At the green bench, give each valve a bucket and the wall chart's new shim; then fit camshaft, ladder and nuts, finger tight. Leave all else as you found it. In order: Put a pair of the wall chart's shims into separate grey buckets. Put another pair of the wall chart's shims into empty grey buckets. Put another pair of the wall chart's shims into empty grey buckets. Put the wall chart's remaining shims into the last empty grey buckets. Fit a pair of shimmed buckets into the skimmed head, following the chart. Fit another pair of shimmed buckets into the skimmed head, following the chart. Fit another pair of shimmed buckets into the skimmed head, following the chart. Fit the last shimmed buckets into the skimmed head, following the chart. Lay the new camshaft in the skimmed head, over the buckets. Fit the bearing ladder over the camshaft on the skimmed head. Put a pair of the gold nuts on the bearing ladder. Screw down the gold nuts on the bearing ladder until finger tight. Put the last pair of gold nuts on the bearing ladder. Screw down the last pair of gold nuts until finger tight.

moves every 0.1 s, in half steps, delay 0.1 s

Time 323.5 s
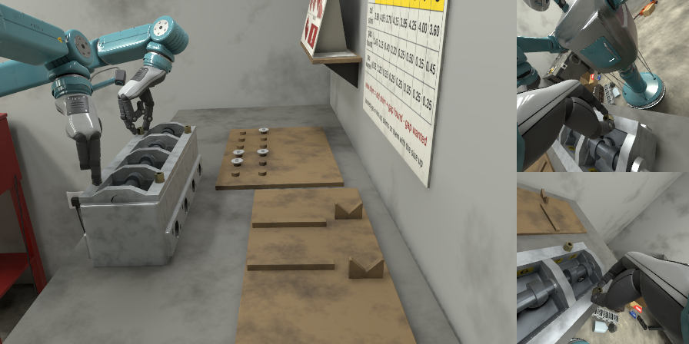C522 R424573425500600500533500405007t515531625i516562625m507544563e390505385 L425573497500600500566500575007t516468624i516438625m507456564e379537531

Rt500498500i499502500m500499504 Lt499501500m500502504
R500500500500492500500 L500500500500492500500t499501501m500501507
R500500500500454500500t500501500m500498505 L501500502500454500500t499502501i500499500m499500504e472494538
R500500500502412499500m499500507 L501500502500412500500m499500503
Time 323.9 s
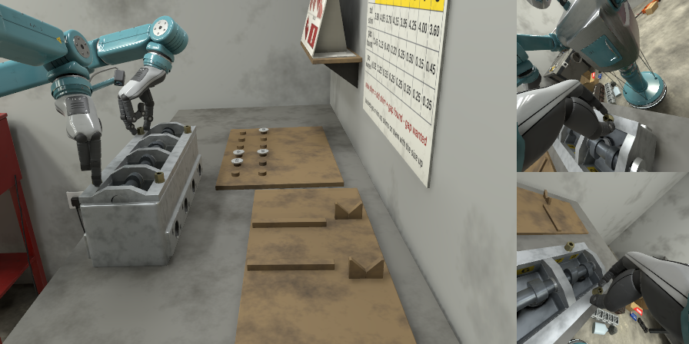C522 R424573425500600500538500408011t515528625i515564625m507543567e390505384 L426573497500600500561500579009t515470624i515436625m507458569e378537532

R498498501502392499500e490476418 L497498500499390498500t500501500m500500502
R498498501500388500500 L497500500499386498500m500500502
R498500501500388500500m500500502 L500500500497386500500m500500502
R499500498500388500500m500500502e499520389 L502500499497386500500m500500502e423484551
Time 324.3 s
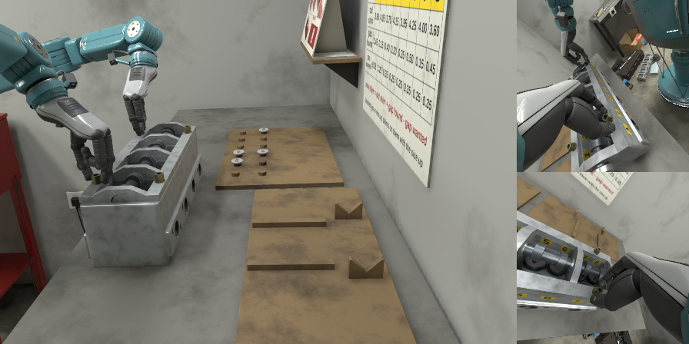C522 R424573425500600500593500462010t515529625i515565625m506543573e389501369 L425573497500600501487499599010t515471624i515435625m506458571e364537547

R499500498500394500500 L500498497499392498500
R499500498500400500500t500503500i500499500e498540403 L499498498499398498500t500499500i500501500m500499502
R502502499500402503500t500506500i501495500 L500500500497402500500t500495500i500505500
R502500499501404502500t500506500 L500500500497404500500
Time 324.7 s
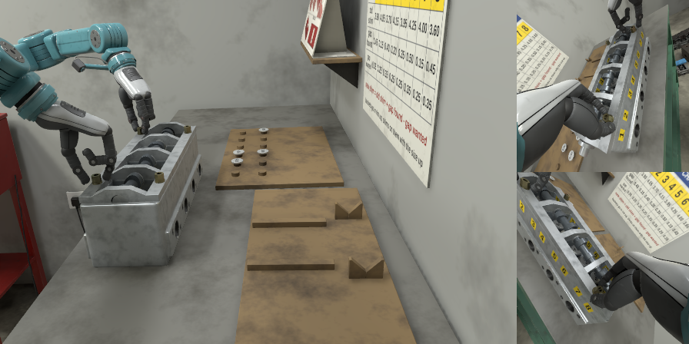C522 R423573425500600500593500538008t515530625i515564625m506543574e389507347 L425573497500600501421499561010t515471624i515435625m507457573e351533555

R503500500500414500500t500505500i501495500e504548449 L500498500499414498500t500496500i501506500
R503500500500436500500t500504499i500497499 L502498499499434498500t500496500i500501500
R503502500500472500500t500509497i501492497m500500498 L500500500500472500500t501496499i501505498
R500502500500528500500t501515494i502487495m500500497 L500502500500528500500t501491497i502510496m500500497e493502504
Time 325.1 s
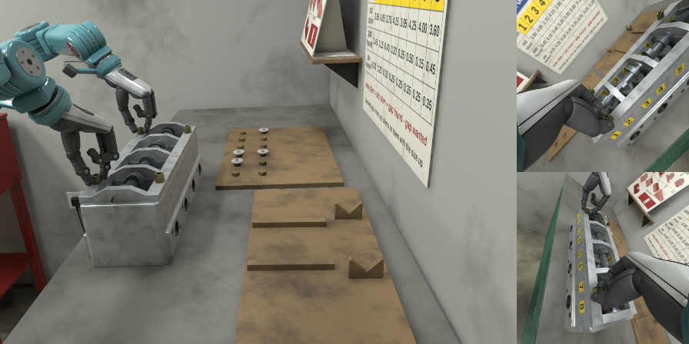C522 R424573425500600500560500580003t516534625i516560625m506543574e390517336 L425573497500600500401500512004t515467625i516439626m506457574e350528554

R500500500500572500500t500512496i501490497m500500497 L500500500500572500500t502486494i503516494
R498500501499590498500t500507498i500495499m500500497e493442556 L500500503500590500500t501486495i502515495m500500497
R500500500500594500500t501508498i501494498m500500497 L501500502500592500500m500500497
R500500500500598500500t502510497i502492497m500500497e499450588 L500498500500596500500m500500497
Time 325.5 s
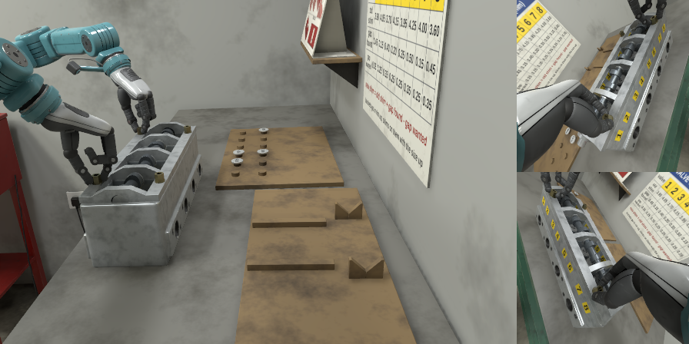C522 R424573425500600500591500542002t515535624i516560625m506543571e389510342 L425573497500600501419499558002t516465624i516441625m507457571e349531555

R503500500500604500500t502511496i502490496m500500497 L501500502500602500500m500500497
R501498502499608498500t502512496i501490497m500500497e499468609 L501500502500608500500m500500497
R501498502499610498500t502515495i501489496m500500497e511496604 L501500502500612500500
R501498502500612500500t502516495i501488496m500500497 L500500500500614500500m500500497
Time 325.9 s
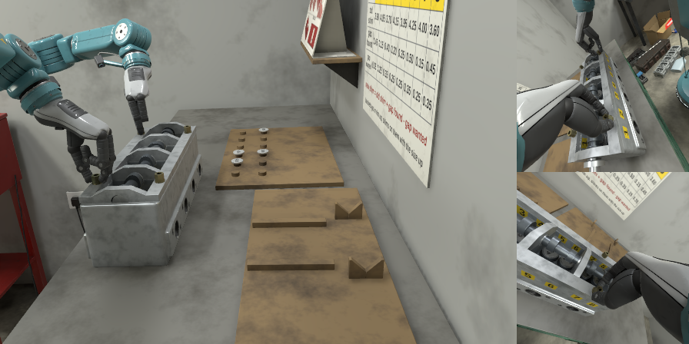C522 R424573425500600500597500477002t515534624i516559625m506544567e389502362 L425573497500600500471500596002t515465624i516441625m507456568e358535551

R500500500500614500500i502488496m500500497 L500500500500614500500
R500500500500604500500t502510497i501493498m500500499e500510582 L500498500502604499500t501492497i502509497
R501498502500574500500t501502500i500499500m500500501 L500498500503576500500t500499500i500501500m500500501
R500498500500544500500t500499500i500501500m500500502 L500498500503546500500t500501500i500499500m500500502
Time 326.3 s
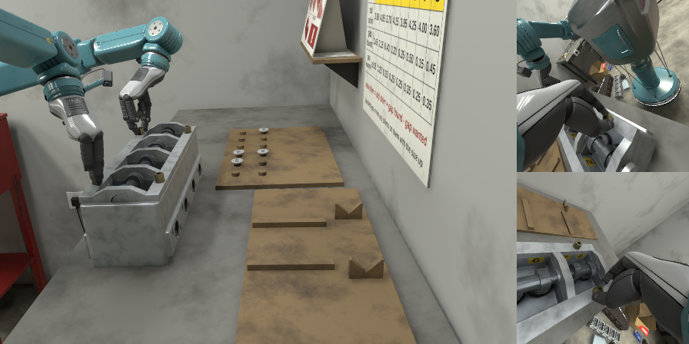C522 R424573425500600500545500411002t514534624i516559625m506544564e390504380 L425573497500600499555501584002t516465624i516441625m507456565e375537536

R502500499500520500500t501498500i500501500 L500500500503520500500t500501500i500498500
Rt501498499i500502499 L500500500t500501500i500498500
Rt501498500i500502500 Lt500502500i500498500
Rt501498500i500503500
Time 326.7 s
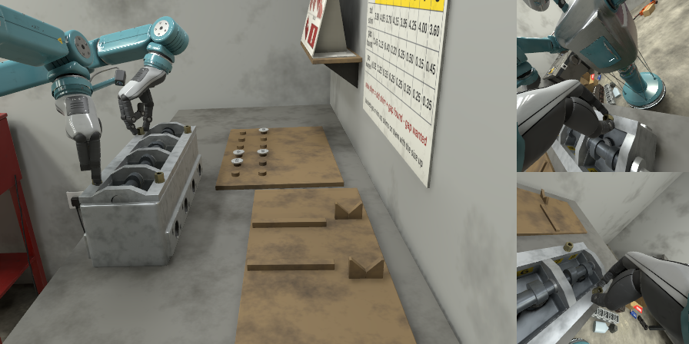C522 R424573425500600500532500405006t515531624i516561625m506544566e391505384 L425573497500600500566500575006t516467624i516438626m507456567e379537531

R500500500501484502500i500501500 L500500500500484500500
R500500500501446502500i499501500m500500502 L500500500500446500500t499502500i499499500m500500502
R500500500500412500500t500499500i499501500m500499504e491478441 L500500500500414500500i499499500m500499504e444500570
R498500501500398500500m500498504 L498500501500402500500
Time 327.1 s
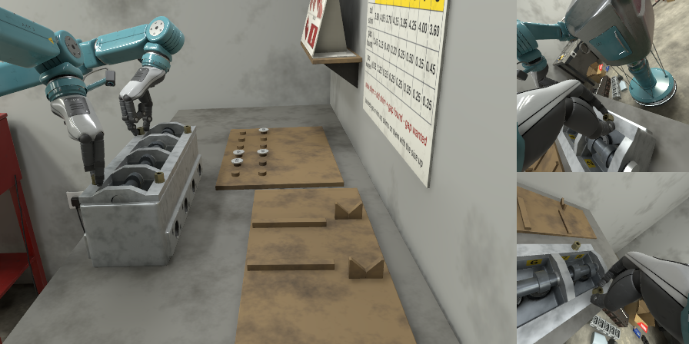C522 R424573425500600500556500417009t515530624i515563625m506543567e390504381 L426573497500600500545500590008t515469624i515436626m507456568e376538535

R498500501500398500500i500501500m500499504 L498500501500400500500t500501500i500499500m499499503
R500500500500398500500e498504406 L500500500499400498500m499500502e425492560
R500500500500398500500i500501500 L500498500499400498500m500500502
R499498498501398502500m500501502e498528396 L499498498499400498500m500500502
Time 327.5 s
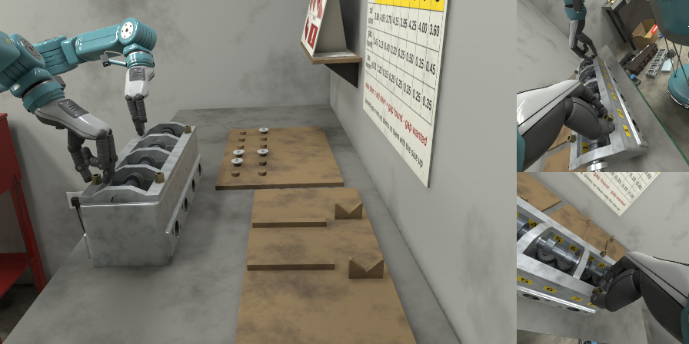C522 R424573425500600499598500479009t515529624i515564625m507542571e390503364 L425573497500600501473499596010t515470624i515435626m506456571e361537549

R500500497501398502500 L499500498497400500500
R502500499500400500500e498546412 L500500500497402500500
R500502500500404500500m500501502 L500500500499404498500m500501501
R500500500500406500500 L502500499499408498500
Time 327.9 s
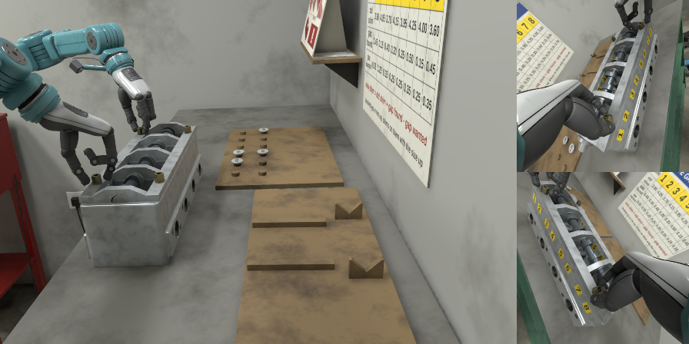C522 R424573425500600499586500551010t515529624i515565625m507543573e389510343 L425573497500600501416499554011t515470624i515435626m506456573e350533555

R502500499500410500500 L502500499498414501500e513468484
R503500500502428499500 L503498500498430501500
R501500502502450499500 L500498500500450500500
R500500500500472500500 L500500500500472500500
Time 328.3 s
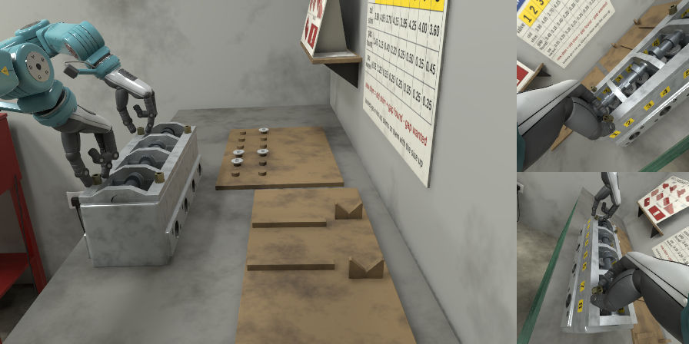C522 R424573425500600500545499589010t515529624i515565625m507543574e391521334 L425573497500600500400500501010t515471624i515435626m506457574e351527553

hold
L500500500500498500500
hold
Rt500505500i500496500 Lt500496500i500506500
hold
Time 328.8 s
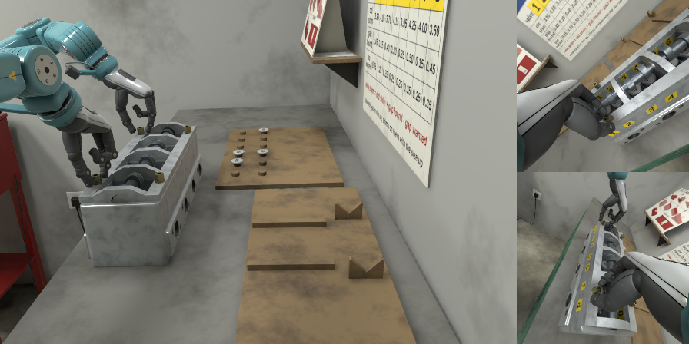C522 R424573425500600500537500593010t515529624i515565625m507544574e392524334 L425573497500600500400500493010t515471624i515435626m506457574e353526551

Rt500505500i500496500 Li501506500
Rt500505500i500496500 Lt500497501i500502500
Rt500500499i500496501 Lt500497500
Rt500502499i500499500 Lt500500499i500503499
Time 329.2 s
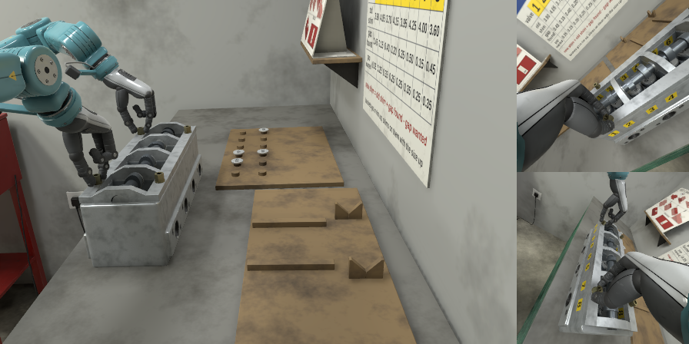C522 R424573425500600500537500593004t515534625i515561625m507544575e392524334 L425573497500600500400500493004t515467624i516440626m506457574e353526551

Rt501509497i501492497m500500498 Lt501495498i502510497m500500499
Rt502516495i503486494m500500497 Lt501488496i503516495m500500497
Rt502519494i503484494m500500497 Lt501483494i503520492
Rm500500497 Lm500500497
R498500501500516500500i502485494m500500497e491474505 L500500500500516500500m500500497
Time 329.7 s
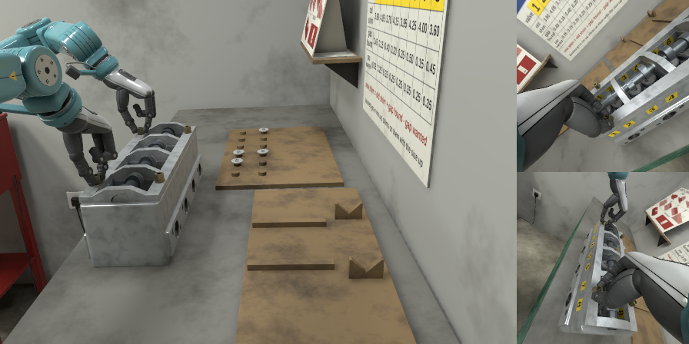C522 R424573425500600500537500593001t515535624i516559625m507544572e392524334 L426573497500600500400500493002t515465624i516442626m506457571e353526551

R498500501500552500500m500500497 L498500501500548500500m500500497
R498500501500580500500m500500497e477430525 L497500500500574500500t502483494m500500497
R500500500500590500500 L498500501500586500500m500500497
R500500500500594500500m500500497 L498500501500588500500e495524510
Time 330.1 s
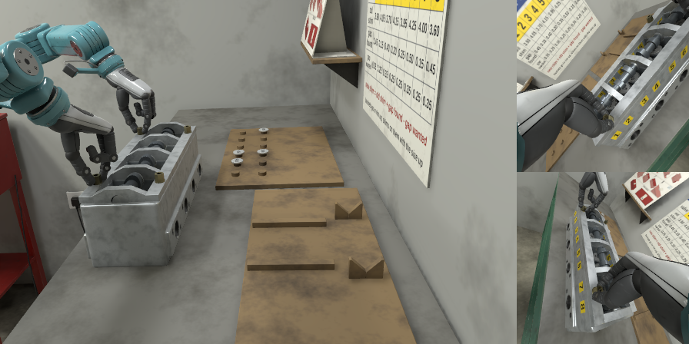C522 R424573425500600500571500570001t514536624i516559625m507544568e389515336 L425573497500600501405499531001t515465624i516442625m506456568e350529554

R500500500500590500500 L498500501500586500500m500500497
R501500502500586500500m500500497 L498500501500584500500
R501500502500584500500e499464578 L500500500498582501500
R500498500502582499500m500501498 L498500501498582501500m500499498
